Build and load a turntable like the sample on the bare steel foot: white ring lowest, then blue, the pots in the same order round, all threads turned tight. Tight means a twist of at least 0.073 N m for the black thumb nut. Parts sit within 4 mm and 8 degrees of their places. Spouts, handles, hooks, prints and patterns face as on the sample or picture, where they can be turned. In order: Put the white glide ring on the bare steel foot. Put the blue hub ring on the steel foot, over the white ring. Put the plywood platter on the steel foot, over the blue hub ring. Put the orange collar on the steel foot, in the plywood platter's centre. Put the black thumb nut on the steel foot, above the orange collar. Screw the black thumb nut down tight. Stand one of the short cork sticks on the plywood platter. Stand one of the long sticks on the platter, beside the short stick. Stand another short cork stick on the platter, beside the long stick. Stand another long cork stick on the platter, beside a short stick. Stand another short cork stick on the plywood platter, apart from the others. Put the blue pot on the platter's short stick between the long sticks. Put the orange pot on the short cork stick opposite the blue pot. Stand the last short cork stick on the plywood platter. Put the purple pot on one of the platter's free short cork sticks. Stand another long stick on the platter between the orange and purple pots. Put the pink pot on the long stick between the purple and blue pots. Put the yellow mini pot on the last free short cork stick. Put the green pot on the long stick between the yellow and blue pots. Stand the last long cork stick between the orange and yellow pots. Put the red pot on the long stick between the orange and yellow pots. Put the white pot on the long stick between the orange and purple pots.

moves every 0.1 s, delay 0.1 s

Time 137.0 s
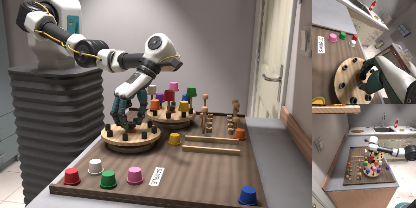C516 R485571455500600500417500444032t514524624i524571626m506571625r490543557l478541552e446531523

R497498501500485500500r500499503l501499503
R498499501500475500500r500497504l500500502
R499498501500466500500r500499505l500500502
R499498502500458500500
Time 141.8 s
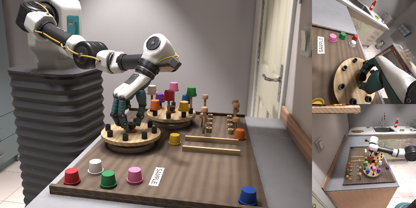C516 R485571455500600500417501444031t515523624i524568626m506569625r490542558l478541553e446531523

Rm500501501l501498503
Ri500501500r500497504l501498503
Rr500498504l501499503
Rr500499504l500500502
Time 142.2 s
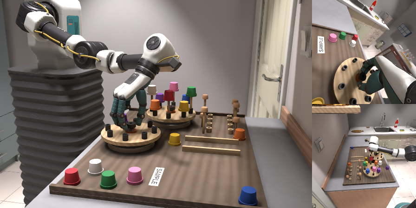C516 R485571455500600501417501444032t515523624i524570626m506570626r490540562l479538556e446531523

R499498502500498500500r500501503l500500502
R499498502499492500500r500500502
R499498502499484501500r500500502l500500502
R499498502500473501500
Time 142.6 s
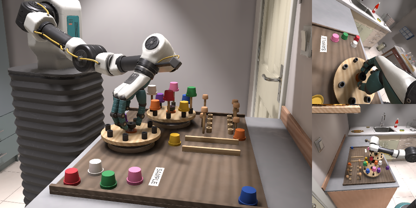C516 R485571455500600500425500434032t515523624i524570626m506570626r490540565l478538558e443537524

R499498501500464500500
R498498501500458499500
R499498501500454500500
R499498501499451500500
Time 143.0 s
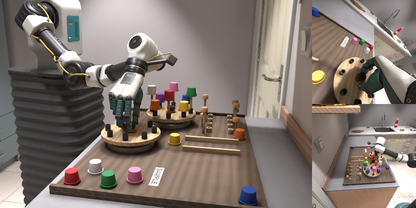C516 R484571455500600500477500403032t515523624i524570626m506570626r490540566l478538559e431553525

R499497501500451500500
R499498502500452500500
R500498501500451499500
R500498501500451499500
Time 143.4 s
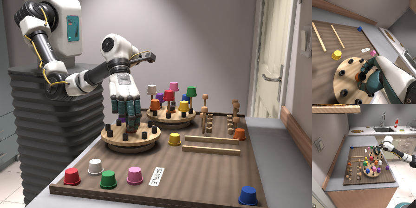C516 R484571455500600500549500413032t515523624i524570626m506570626r490540566l478538559e415560518

R500497501500451500500
R499498502501451500500
R499498502501452499500
R499498501501451499500
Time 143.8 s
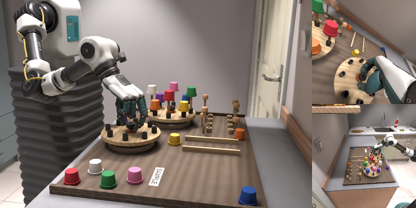C516 R484571455500600499595500468032t515523624i524570626m506570626r490540566l478538559e403555506

R499497500501452500500
R500497500501453500500
R500497500501456500500t500505500i500494500m500494500
R500497501500461499500
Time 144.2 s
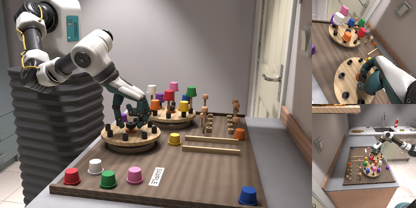C516 R484571455499600500593500537030t515524624i524569626m506569626r490540566l478538559e412542500

R499497502500467499500t500505500
R498498503500475500500t500503499m500499499
R498498503500484500500t501508498i499496498m500497498r500500498l501501498
R499498502499495500500t501512497i499494498m500495498r500500497
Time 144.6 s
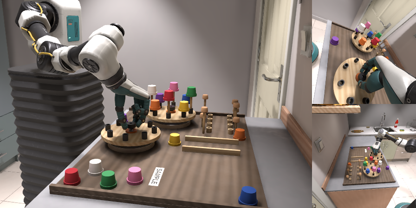C516 R485571455500600501572499570023t515527624i524565626m506565625r490540566l478539559e424529500

R499497502499505500500l501501497
R498497502500516500500r500500497
R498498502500525500500t502513497i499493499m499494498r500500497l501500498
R499498502500533500500r500500497l500500498
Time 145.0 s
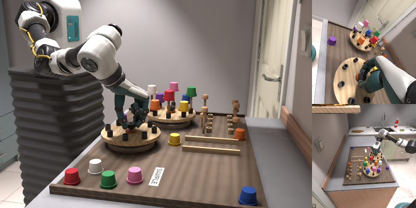C516 R484571455500600500585500553021t514528624i524565625m506565625r490540562l479540556e416538499

R499498502500541500500t502511497i499493498r500500497l500500498
R499498502500546500500t501509498i499495498m500496498l500500498
R499498502500548500500t501507499i499496499m500497499r500501497l500501498
R500498502500549500500t501506499
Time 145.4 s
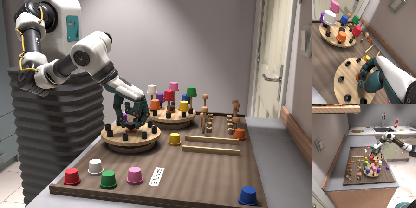C516 R484571455500600500600500490022t515528624i524565625m506565625r490541559l479540553e403551503

R500498502499550500500m500496499l500501499
R500498502499550500500t501505499m501497499r500501499l500501499
R500498501500550500500t501504499i500497499
R500498501500550501500t501503499m500498499r500500501l501500501
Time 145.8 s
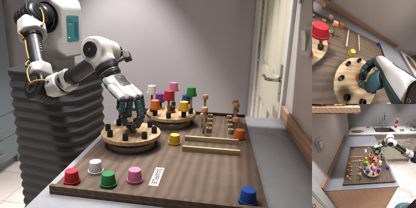C516 R484571455501600501566500425022t515528625i524565626m506565625r490542557l478541552e410560514

R499498502499550501500t501502499r500500502l501499502
R499498502499550501500t501504499r500499503l501499503
R500498502500550501500t501506499i499496499m500496499
R500498502500550502500t501511497i499494498m500495498r500500499l500500499
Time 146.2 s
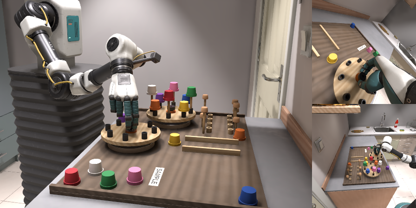C516 R484571455501600500497500400023t515527624i524565626m506565625r490541560l479540555e426557524

R500498502500550502500t501513497i499493498m500494498
R500498502500548501500r500501497
R499497501500543501500l500501498
R499497502500534501500t501507498i499496499m500497499l500500499
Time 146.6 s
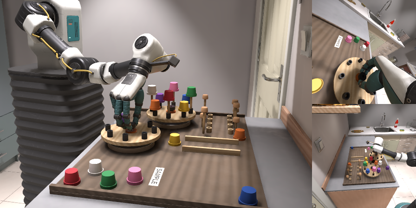C516 R484571455500600500433500426021t515528624i524564625m506564625r490542558l479541552e441541524

R499497502499524500500t500501500i500499500m500499500r500500501l500500501
R499497502499514500500t500498500i500502500m500502500
R499498502500506500500t500496500i500504500m500504500
R499498502
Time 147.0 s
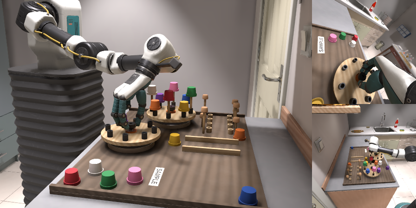C516 R485571455499600500417499445026t515526624i524567625m506566625r490542559l478541553e446531523

Rt500498500
Ri500502500m500502500r500500502l500499502
R499498501500497500500r499500503l501499504
R499498501500491500500r499500504
R499498501500482500500m500501500l500499504
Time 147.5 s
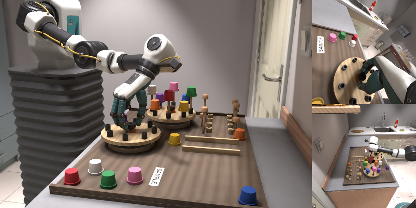C516 R485571455499600500419500442031t515524624i524570625m506569625r490542561l479540556e445534523

R499498501500472500500r500500502l500500502
R499498502500464500500r500500502l500500502
R499498502500458499500
R499498502500453499500r500499501
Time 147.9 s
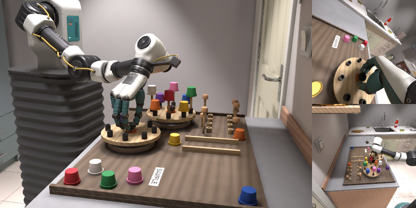C516 R485571455500600500453500412031t515524624i524570625m506570625r490542564l478539559e435550525

R499498501500451500500r500499501
R499498501499451500500
R499498501499452500500r500499501
R500498502500451500500
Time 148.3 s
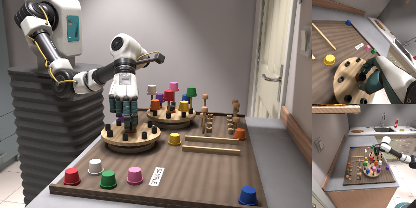C516 R484571455500600499524500403031t515524624i524570625m506570625r490541565l478539559e419560521

R500498502501451499500
R500497501501451499500
R499497501501451500500
R499498501501451500500
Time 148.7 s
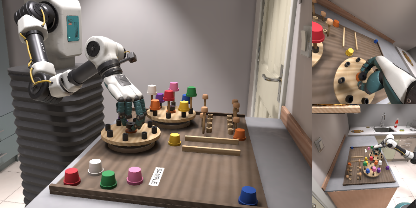C516 R484571455500600499583500445031t515524624i524570625m506570625r490540566l478539559e404557508

R500498501501451499500
R500497501501453499500
R499497500501454499500
R499497500500456500500t500505500i499495500m500495500
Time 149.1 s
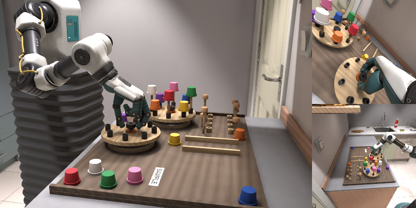C516 R484571455500600500599500515031t515524624i524570625m506570625r490540566l478539559e408545500

R500498501500462500500
R500497502500467499500t500505500i500495500m500495500
R499497503500475499500t500503499i500499499m500499499
R499498503500485500500t501508498i500497499m500498499r500501498l501500498
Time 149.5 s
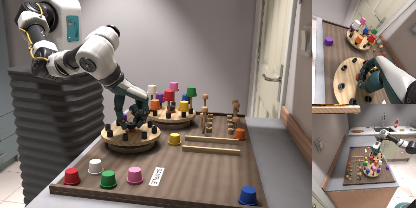C516 R485571455501600501577499564024t515527625i524566626m506566626r490540566l478539559e422531499

R499498502499496500500t501513496i499495498m500496498r500500497
R499497502499506500500t501512497l501500497
R498497502500517500500t501512497i499494499m500495498r500500497
R499498502500526500500r500500497l501500498
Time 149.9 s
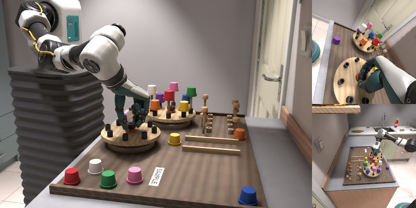C516 R484571455500600500576500565022t515528624i524565625m506565625r490540563l479539557e420534499

R499498502500534500500r500500497l500500498
R499498502500541500500r500500497l500500498
R499498502500546500500
R499498502500548500500r500501497l500501498
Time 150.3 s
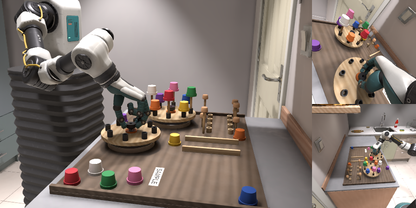C516 R484571455500600500599500515022t515529624i524565625m506565625r490540560l479540554e404548501

R500498502500550500500
R500498502500550500500
R500498502500550500500r500501498l500501498
R500498502500550501500
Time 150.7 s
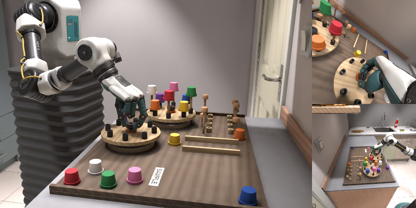C516 R484571455501600500583500445022t515529624i524565625m506565625r490541558l478541553e406558511

R500498501499550501500
R500498501499550501500r500502499
R499498502500551501500
R500498501500550501500
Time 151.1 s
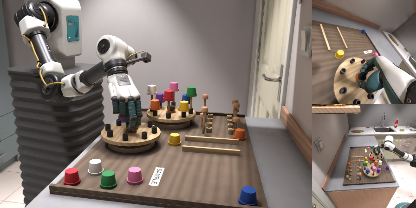C516 R484571455501600500522500403022t515529624i524565625m506565624r490542556l478541551e423559523

R500498501500550502500
R500498502500550502500
R499498502500547501500
R499498501500542501500
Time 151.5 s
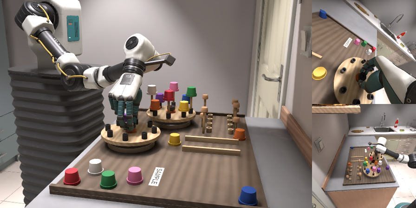C516 R485572455500600500450500413022t515528624i524565625m506565624r490543556l478541551e438545525

R499497501500533500500t501507498i500497499m500498499
R499497502500522500500t500501500i500499500m500499500
R499497502500513500500t500498500i500502500m500502500
Rt500496500i500504500m500504500
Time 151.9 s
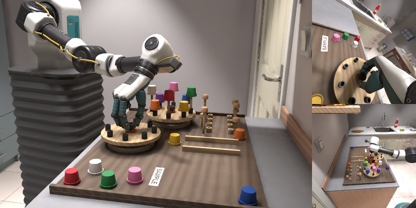C516 R484571455500600500418500442023t515527624i524565625m506565625r490543556l478541551e446532523

R499498502500501500500
Rm500502500
Ri500502500r500498504l500500503
R499498501500496500500m500501500l500499503
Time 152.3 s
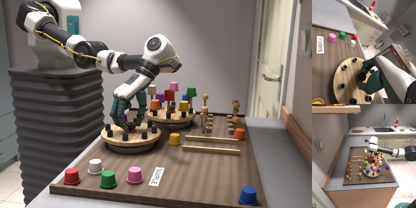C516 R484571455500600500417499445030t515524624i524569625m506569625r490543556l478541551e446531523

R499498501500490500500m500501501r500498507l501498506
R499498501500481500500l500499503
R499498502500471500500l500500503
R499498502500463500500r500500502l500500502
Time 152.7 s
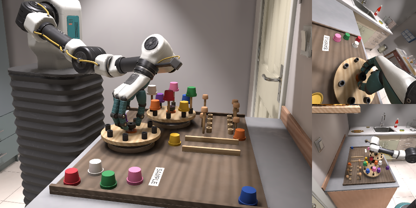C516 R485571455500600500431500428031t515524624i524570625m506570625r490540563l478540556e441542525

R499498501500457499500r500500502
R499498501500453500500
R499498502499451500500r500500502l501500501
R499498502500451500500
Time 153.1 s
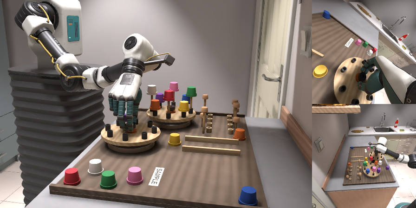C516 R484571455500600500489500401031t515524624i524570625m506570625r490540565l478540558e426557524

R499498501500452500500
R500498501500452499500l500499501
R500498501500451499500
R500497501501451500500
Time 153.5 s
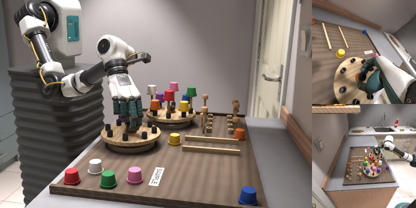C516 R484572455500600499559500419031t515524624i524570625m506570625r490540566l479539559e410560515

R499497501501451500500
R499498501501451499500
R499498501501452499500
R500497501501453499500
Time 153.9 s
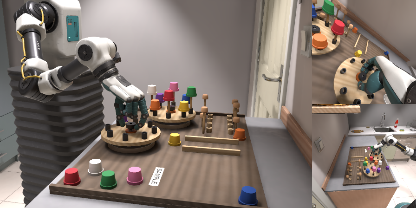C516 R484572455500600499598500481031t515524624i524570625m506570625r490540566l479539560e403551503

R500497501501454500500
R499497500500457500500t500504500i500495500m500495500
R499498501500462499500
R499498502500467499500t500504500i500495500
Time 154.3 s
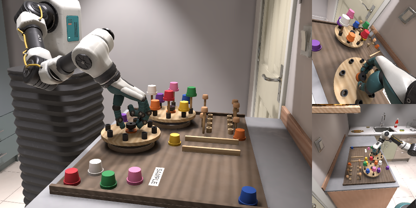C516 R484571454500600500589500546027t515525624i524568625m506567626r490540566l479539560e416538499

R499497503500476500500t501500500i500499500
R499497503500486500500t501504499i499498499m500497499r500500499l500501499
R498498502499497500500t501509498i499496499m500496498r500500497l501500497
R498498502499507500500
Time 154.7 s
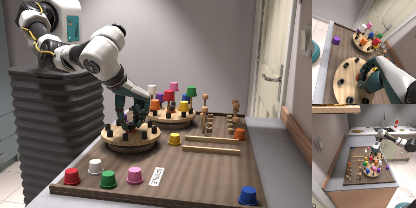C516 R485571455501600501571499570024t515526624i524565625m506565625r490540566l479539559e424529500

R498498502500518500500t500509498i500496499m500496498r500500497l501500497
R499498501500527500500t501509498i500496499r500500497l501500497
R499498502500535500500t501510498i499495499m500495499
R499498502500542500500t502511497m500494498r499500497l500500498
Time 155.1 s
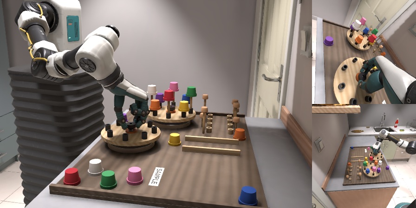C516 R485572455500600500589500545022t514528624i524565625m507565625r491540562l480539555e411542500

R499498502500547500500t502512497i499494498r499500497l500500498
R499498502500549500500
R500498502500549500500r500501497l500501498
R500498502500550500500
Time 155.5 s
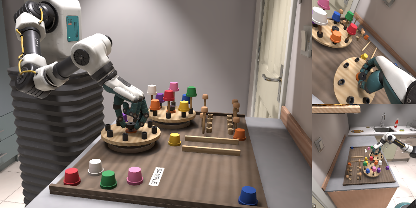C516 R484572455500600500597500477022t514528624i524565625m507565625r490540559l479539553e402554505

R500498502499550500500
R500498502499551501500
R500498502500550501500m499493498r500501499l500501499
R500498502500550501500
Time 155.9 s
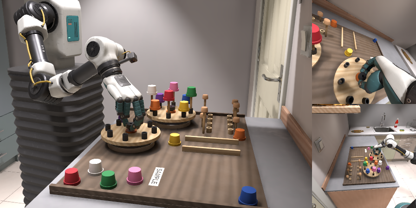C516 R484572455501600500555500417022t515528624i524565625m507565625r490541557l479540552e414560518

R500498502499550501500
R500498502499550501500m500494498r499502499l500501500
R500498502500549501500
R500498501500549501500
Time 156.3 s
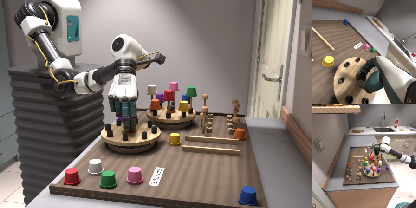C516 R484572455501600500483500401021t515528624i524565625m506564625r490543556l478541551e431553525

R500498501500547501500
R500498502500541501500
R500497502500532501500t501506499i500497500m500497499
R499497502501522501500t501500500i500501500m500499500
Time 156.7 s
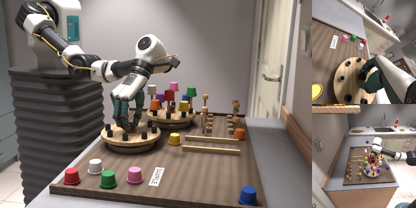C516 R484572455500600499427500432022t515528624i524565625m506564625r489543556l478542551e443537524

R499497502501512501500t500498500i500502500m500502500
Rt500497500i500504500m500504500
Ri500503500
Ri500501500m500502500
